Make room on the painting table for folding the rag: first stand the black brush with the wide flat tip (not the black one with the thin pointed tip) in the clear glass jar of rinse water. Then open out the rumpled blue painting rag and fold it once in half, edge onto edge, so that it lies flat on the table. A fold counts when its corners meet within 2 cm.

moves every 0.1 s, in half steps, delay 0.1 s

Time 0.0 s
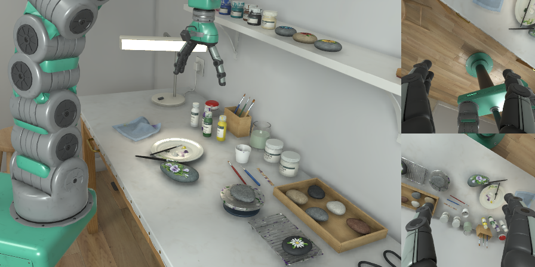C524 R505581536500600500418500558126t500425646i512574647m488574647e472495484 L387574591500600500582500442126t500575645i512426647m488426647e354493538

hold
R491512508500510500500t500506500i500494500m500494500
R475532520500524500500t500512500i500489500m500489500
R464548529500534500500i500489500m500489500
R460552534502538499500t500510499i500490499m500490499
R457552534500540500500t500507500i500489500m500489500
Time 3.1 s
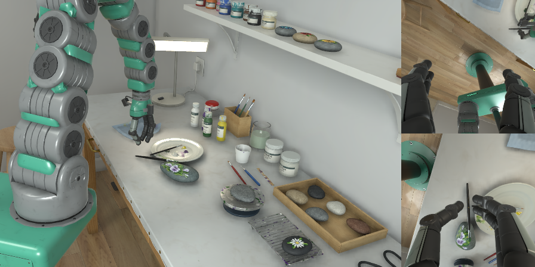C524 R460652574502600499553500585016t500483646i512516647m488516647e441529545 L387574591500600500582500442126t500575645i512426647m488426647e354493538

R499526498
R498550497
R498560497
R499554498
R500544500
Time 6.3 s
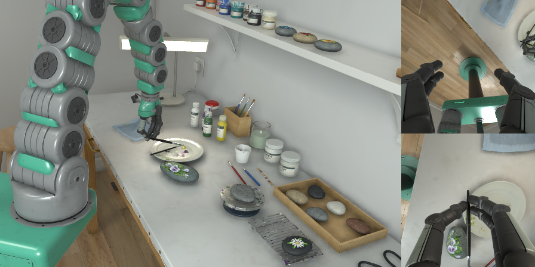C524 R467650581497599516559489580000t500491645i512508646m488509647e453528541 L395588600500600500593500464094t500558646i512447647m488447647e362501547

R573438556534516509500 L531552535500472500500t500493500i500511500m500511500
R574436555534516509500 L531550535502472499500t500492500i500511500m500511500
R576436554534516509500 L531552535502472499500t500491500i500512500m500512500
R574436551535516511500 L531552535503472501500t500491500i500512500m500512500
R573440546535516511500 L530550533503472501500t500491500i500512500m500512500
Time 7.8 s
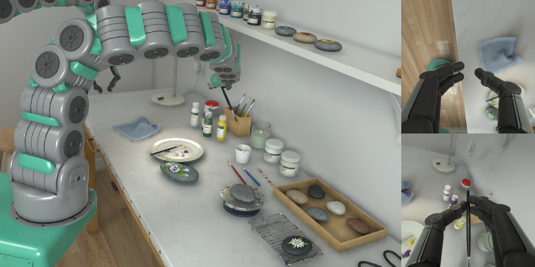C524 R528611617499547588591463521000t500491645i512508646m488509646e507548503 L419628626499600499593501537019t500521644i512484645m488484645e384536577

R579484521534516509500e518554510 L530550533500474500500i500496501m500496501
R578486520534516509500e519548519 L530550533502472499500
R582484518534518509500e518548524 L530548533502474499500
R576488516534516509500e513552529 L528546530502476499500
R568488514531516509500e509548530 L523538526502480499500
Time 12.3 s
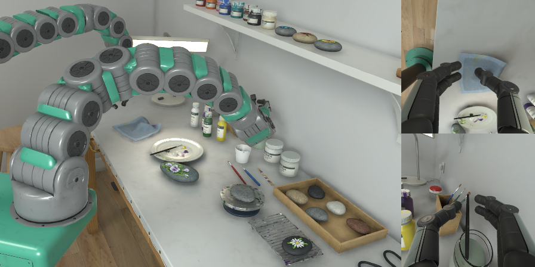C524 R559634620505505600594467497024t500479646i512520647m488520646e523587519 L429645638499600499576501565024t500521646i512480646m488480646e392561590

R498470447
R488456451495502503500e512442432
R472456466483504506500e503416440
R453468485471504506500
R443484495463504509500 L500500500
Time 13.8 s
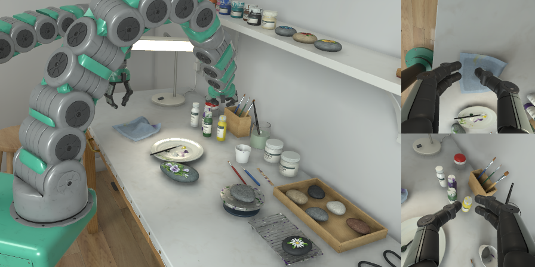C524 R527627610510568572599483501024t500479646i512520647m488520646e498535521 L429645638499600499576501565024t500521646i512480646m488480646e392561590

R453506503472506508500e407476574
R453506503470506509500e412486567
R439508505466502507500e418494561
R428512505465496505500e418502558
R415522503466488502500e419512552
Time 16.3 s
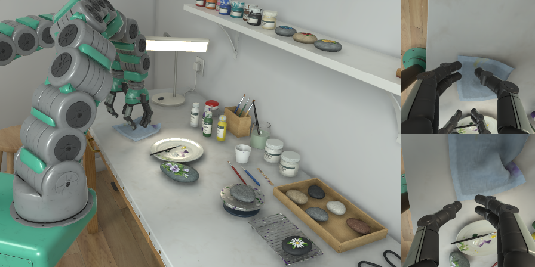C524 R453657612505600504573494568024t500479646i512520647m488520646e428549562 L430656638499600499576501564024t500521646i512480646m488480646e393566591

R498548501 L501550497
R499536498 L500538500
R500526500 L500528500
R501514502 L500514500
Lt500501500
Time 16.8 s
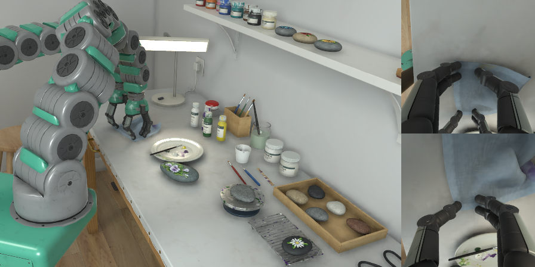C524 R452666613505600504574494567023t500480645i512520647m488520646e430555565 L430666637499600500577501564023t500520645i512480646m488480646e395573592

Rt500499500
R502504499
Rt500502500i500497500m500498500 Lt500498500i500502500m500502500
Rt500504501i500495500m500496501 Lt500496500i500504500m500504500
R502506499i500495500
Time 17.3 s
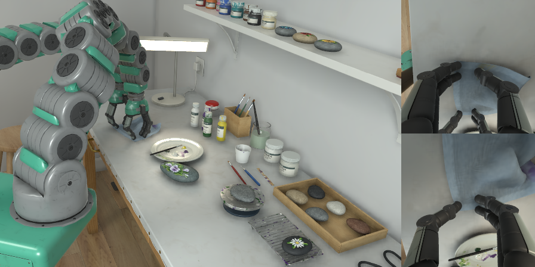C524 R452666613505600504574494567022t500480645i512519647m488520646e430555565 L430666637499600500577501564022t500520645i512481646m488481646e395573591

Rt500504501i500495500m500495500 Lt500496500i500504500m500504500
Rt500504501i500495500m500494500 L499506498t500496500i500504500m500504500
Rt500504501i500495500m500494500 Lt500496500i500504500
R501504502t500505500i500494500m500494500 Lt500496501i500504501m500503501
Rt500505500i500494500m500494500 Lt500496501i500504501m500503501
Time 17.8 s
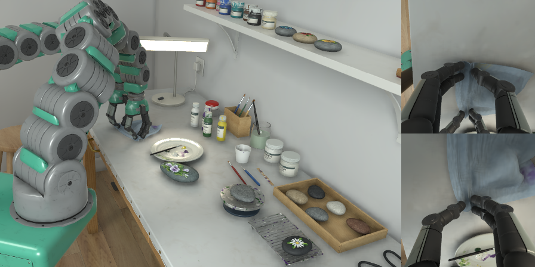C524 R452666613505600504574494567008t500487646i512512647m488513647e430555565 L430666637499600500577501564010t500513645i512486646m488486646e395573591

R502506499t500505500i500494500m500493499 Lt500496500i500504500m500503500
Rt500501500i500494500m500492499 L499506498t500495500i500506500m500505500
Rt500500499i500494499m500496498 Lt500495500i500506500
R502506499t500500499i500493499 L499504498m500504500
Rt500507497i500495497m500491496 Lt500500499i500507499m500505500
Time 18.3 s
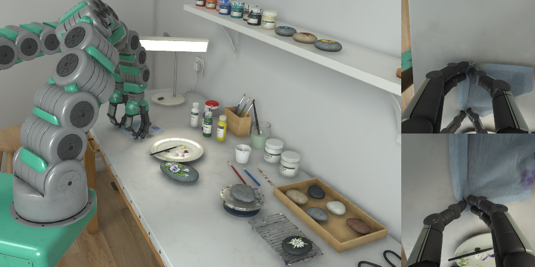C524 R452666613505600504574494567004t500488646i512506647m488512648e430555565 L430666637499600500577501564001t500509646i512491648m488490647e395573591

Rt500518492i500488493m500483493 Lt500500499i500508499m500505500
Rt500527486i500481489m500476489 Li500503499m500506500
Rt500529483i500480488m500474487 Lm500506500
Rt500527484i500480489 Lm500506500
R500506500 Lt500494498i500506498m500505498
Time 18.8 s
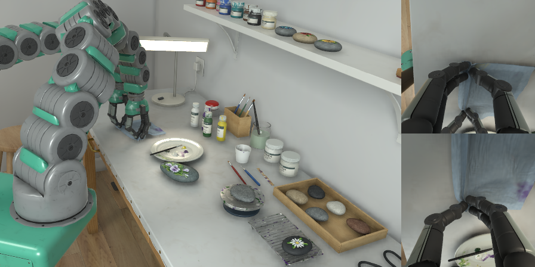C524 R452666613505600504574494567000t500491645i512503646m488508647e430555565 L430666637499600500577501564000t500511646i512493647m488494648e395573591

Lt500484492i500515493m500512493
Lt500474486i500522489m500520489
Lt500471482i500524487m500522487
L499504498t500472483m500521488
Rm500478488
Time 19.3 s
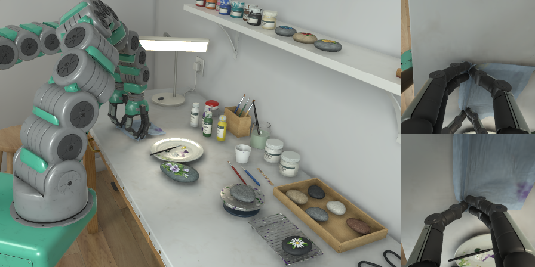C524 R452666613505600504574494567000t500491645i512503646m488508647e430555566 L430666637499600500577501564000t500510645i512496647m488496646e395573591

hold
hold
R502484499 L497482499
R502460499 L499460498
R502432499 L500432500501500497500
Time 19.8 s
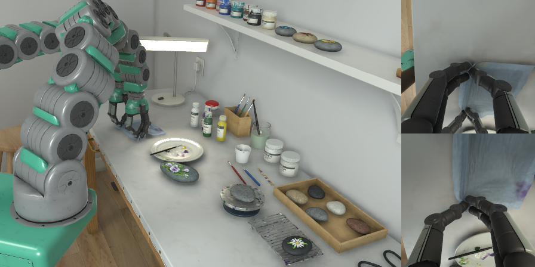C524 R452664613505600504574494567000t500491645i512503646m488508647e430555565 L430664637499600500577501564000t500510645i512496647m488496646e395572591

R501414497503502498500 L500414500
R499402491508504495500 L500398500504504491500
R503396489515506491500 L506394499507508484500
R510400494519508486500 L514398503511508477500
R521414503522508479500 L527414514515508472500
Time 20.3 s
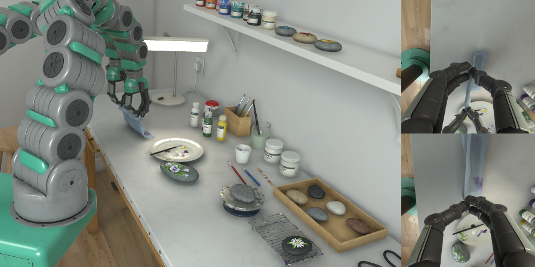C524 R453641612510599512576485564000t500491645i512503646m488508647e423539557 L431641637507600503579492561000t500510645i512496647m488496646e391555587

R543444523521506477500 L545442531516506473500
R561468542520502476500 L562470546517504475500
R565490547517500478500 L564488550517502478500
R554498542514500482500 L552498543514500482500
R529502524 L530504526i500522488
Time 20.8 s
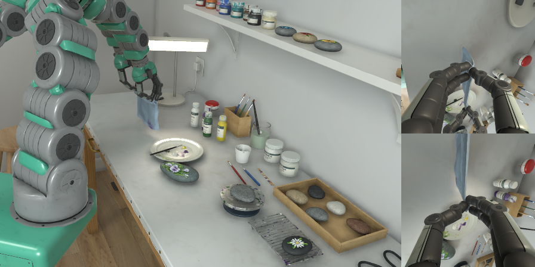C524 R467630620529591529572459556000t500492644i512503646m488508647e418536552 L446629647530594517577466554000t500510645i512496647m488496646e388549586

R512502509
hold
hold
hold
hold
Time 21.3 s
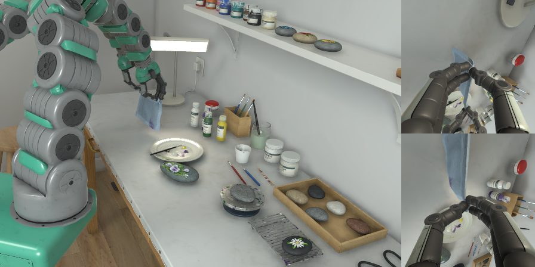C524 R468630622530590530572458555000t500492644i512503646m488508647e418537552 L448630648531593518576464554000t500510645i512496646m488496646e388551586

hold
hold
hold
hold
hold
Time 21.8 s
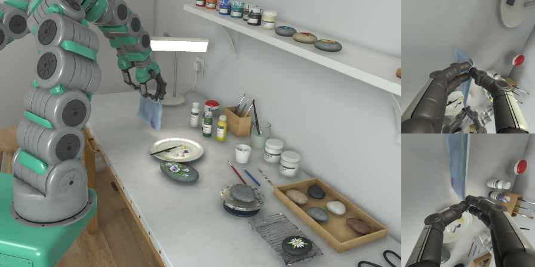C524 R468630622530590530572457555000t500492644i512503646m488508647e418537552 L448630648531593518576464554000t500510645i512496646m488496646e388551586

hold
hold
hold
hold
hold
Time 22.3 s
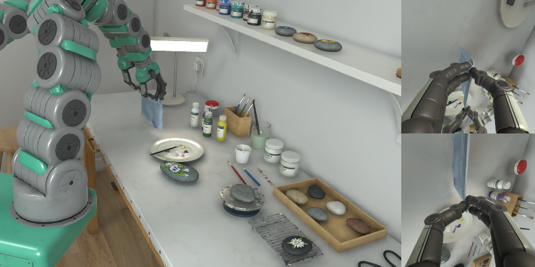C524 R468630622530590530572457555000t500492644i512503646m488508647e418537552 L447630648531593518576464554000t500510645i512496646m488496646e388551586

hold
hold
hold
hold
hold
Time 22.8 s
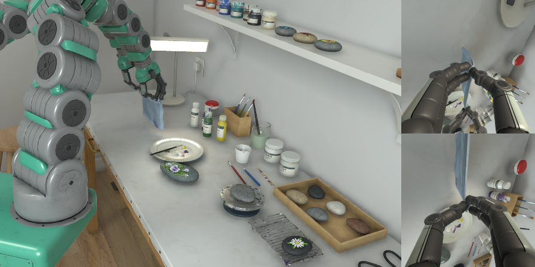C524 R468630622530590530572457555000t500492644i512503646m488508647e418537552 L447630648531593518576464554000t500510645i512496646m488496646e388551586

hold
hold
hold
hold
hold
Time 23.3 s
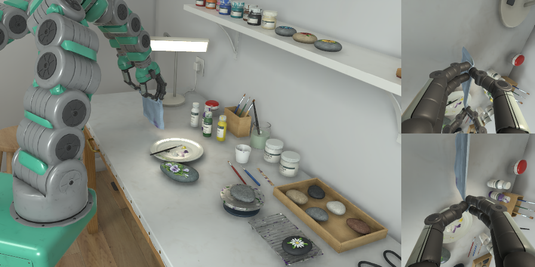C524 R468630622530590530572457555000t500492644i512504646m488508647e418537552 L447630648531593518576464554000t500510645i512496646m488496646e388551586

hold
hold
hold
hold
hold
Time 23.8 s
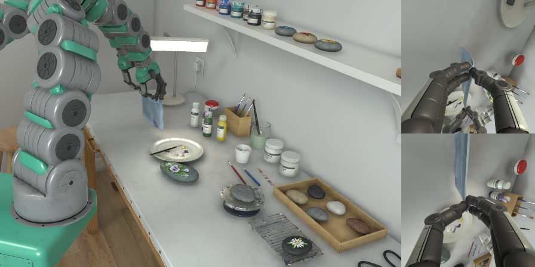C524 R468630622530590530572457555000t500492644i512504646m488508647e418537552 L447630648531593518576464554000t500510645i512496646m488496646e388551586

hold
hold
hold
hold
hold
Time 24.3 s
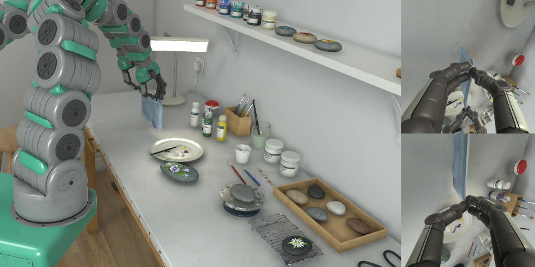C524 R468630622530590530572458555000t500492644i512504646m488506646e418537552 L447630648531593518576464554000t500510645i512496646m488496646e388551586

hold
hold
hold
hold
hold
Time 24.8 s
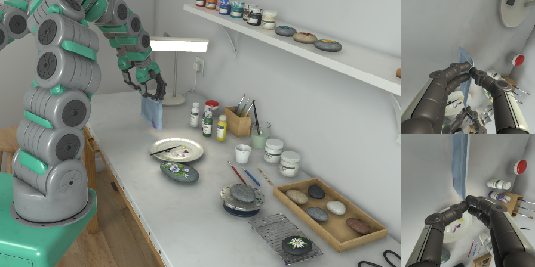C524 R468630622530590530572458555000t500492644i512504646m488506646e418537552 L447630648531593518576464554000t500510645i512496647m488496646e388551586

hold
hold
hold
hold
hold
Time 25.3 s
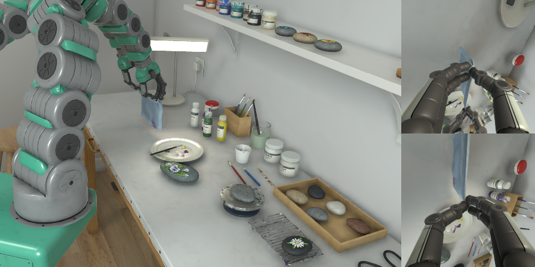C524 R468630622530590530572458555000t500492644i512504646m488506646e418537552 L447630648531593518576464554000t500510645i512496647m488496646e388551586

hold
hold
hold
hold
hold
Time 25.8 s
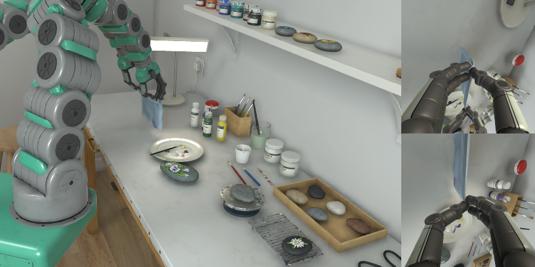C524 R468630622530590530572458555000t500492644i512504646m488506646e418537552 L447630648531593518576464554000t500510645i512496647m488496646e388551586

hold
hold
hold
hold
hold
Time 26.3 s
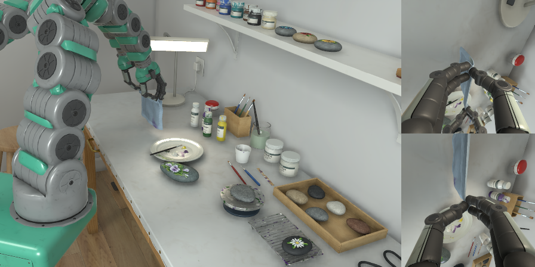C524 R468630622530590530572458555000t500492644i512504646m488506646e418537552 L447630648531593518576464554000t500510645i512496647m488496646e388551586

hold
R481520484e469514491 L481518484
R457538468 L458538467502498499500
R443552458498500501500 L443554458498498501500
R442558456493498504500 L445556457494500506500
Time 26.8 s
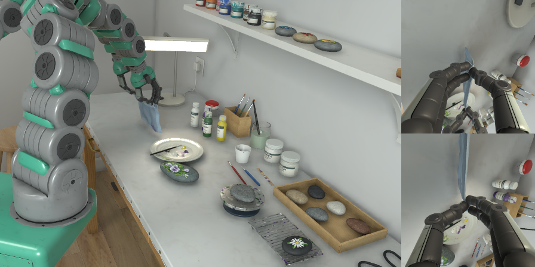C524 R463635618530590531571457555000t500492644i512504646m488506646e413539551 L442635644532593519575463555000t500510645i512496646m488496646e386548584

R447562460489498512500 L449564459490500514500
R452564461484500519500 L453564463485500521500
R457562465480500524500 L458562467481500526500
R459556469479500527500 L460558470479500527500
R463550471479500527500 L462552469479500527500
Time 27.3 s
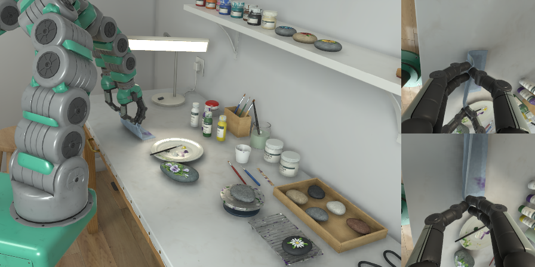C524 R450651607517597519576474560000t500492644i512503646m488506646e410542553 L430650634517598508579481558000t500510645i512496647m488496646e385550583

R463544471479500527500 L463546471479500527500
R471540476479500527500 L469538477479500527500
R479538482480500524500 L478538483480500524500
R492534491482500521500 L493536493484500519500
R505526504489500516500 L505528504490500514500e515566528
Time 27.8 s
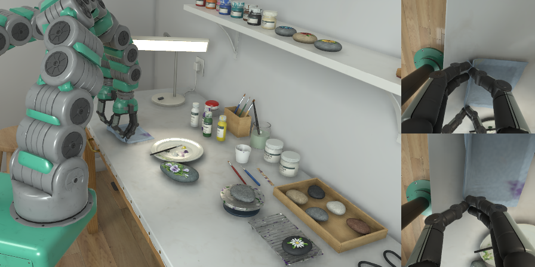C524 R441662601496600502579502562000t500492644i512503646m488506646e421546560 L421662628496599491581509559000t500510645i512496647m488496646e390562588

R509516506 L509520506494500509500
R507508503498500504500
hold
L497502499
hold
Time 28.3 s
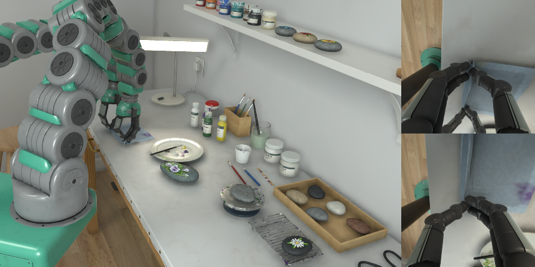C524 R442665602490600498578509562000t500492644i512503646m488506646e429549564 L422665628490599487580515558000t500510645i512496647m488496646e392571592

hold
Rm500480489
Rt500519489i500486492m500485492 Lt500479488i500516491m500515492
Rt500503497i500501498m500499498 L500500500t500494496i500500497m500500498
Rt500490501i500514501m500512501 Lt500509500i500487500m500487500
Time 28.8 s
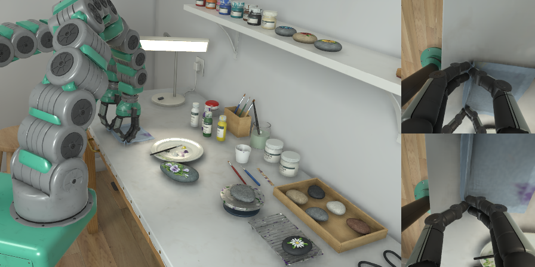C524 R442665602490600498578509562000t500492644i512503646m488506646e429549564 L422665628490599487580516558000t500510645i512496647m488496646e392571592

Rt500486502i500517501m500514501 Lt500512500i500484500m500484500
Rt500485502i500517501m500515501 Lt500514501i500484501m500484501
Rt500492501i500509501 L500500500t500507501i500492501m500491501
Rt500498500i500503500m500506500 Lm500497500
hold
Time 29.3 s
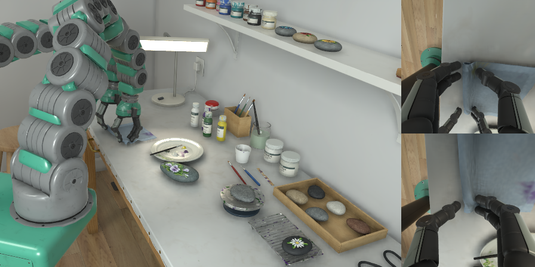C524 R442665602490600498578509562026t500478646i512521646m488521646e429549564 L422665628490599487580516558026t500522645i512479647m488479647e392571592

Ri500499500 Lt500499500i500501500m500501500
R500500500m500502501
Rm500501501 L500498500
R500498500
R500490500m500500501 L500490500
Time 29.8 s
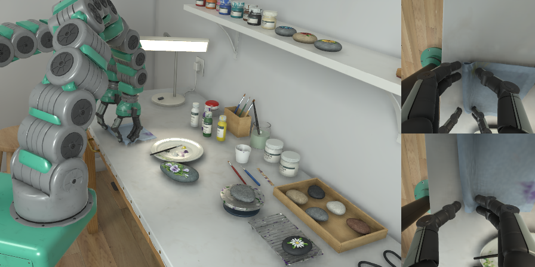C524 R442665602490600498578509562026t500478645i512520646m488522647e429549564 L422664628490599487580516558024t500521646i512480647m488480647e392571592

R501478502m500499500 L500478500
R505464504501500497500m500498500 L504464502502500499500
R512456509502500492500 L509456506505498497500
R521460518507500484500 L517462513514496492500
R529472527510500478500 L526472519520496487500
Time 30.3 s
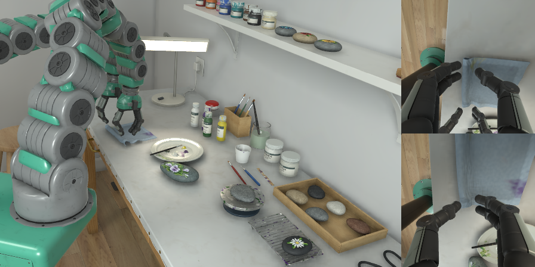C524 R444657603494600499578505562025t500478645i512520646m488521647e428545562 L423657629492599489580513559024t500521646i512480647m488480647e392566591

R524486523507502481500m500499500 L522482517517496489500
R514494510 L512492509509498492500
R507498503501500497500
hold
R500502500
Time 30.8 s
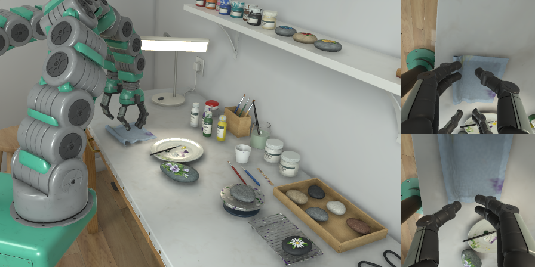C524 R449654607504600503579494561025t500478645i512520646m488520647e423544560 L427654632499600499579501562024t500521645i512480647m488480647e391560587

hold
R500502500 L501500502
R508518505502504499500 L514516508501504502500
R520538509502506499500 L527536514501506502500
R521548511500506500500 L527550514500506500500
